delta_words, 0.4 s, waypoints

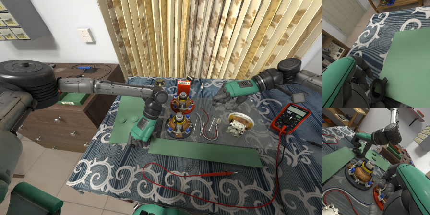R 211 368 323, -34 94 1, -94 -34 3, 22, tips 17 21 106, 17 73 108, 6 44 74, -10 40 66, -22 39 59. L -110 469 248, -2 100 -2, 67 2 74, 31, tips 16 -15 108, 16 -79 108, 6 -44 74, -10 -40 66, -22 -39 60. Base. Head 18 36. Camera 474, -5 73 68, 100 6 0

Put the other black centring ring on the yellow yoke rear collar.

R right 0 open 1t499499500i500501500m500500500r500500499l501500499 L down 12 tipaway 0 close 1t500500500i500501501m500500499r499500500l500500500 B501500500
